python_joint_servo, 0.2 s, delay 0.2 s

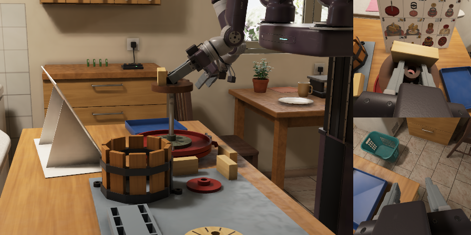R joints 55 36 64 103 0 -67 0, 243 -456 165, 38 -57 -73, -82 -57 1, 54. L joints -41 27 56 90 35 -49 -5, 466 -40 257, 81 -13 -58, -17 -99 -1, 33. Torso joints 961. Base. Camera 782 1371 465, -22 -95 -23, -97 22 1
right.servo_j([0.965, 0.629, 1.118, 1.803, 0.008, -1.166, -0.007])
right.gripper.move(0.054)
left.servo_j([-0.722, 0.463, 0.984, 1.578, 0.606, -0.861, -0.085])
left.gripper.move(0.033)
torso.move(0.961)
base.move(0.000, 0.000, 0.000)

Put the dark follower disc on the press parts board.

right.servo_j([0.964, 0.629, 1.117, 1.803, 0.009, -1.164, -0.006])
left.servo_j([-0.686, 0.272, 0.932, 1.731, 0.643, -0.787, -0.155])
left.gripper.move(0.000)
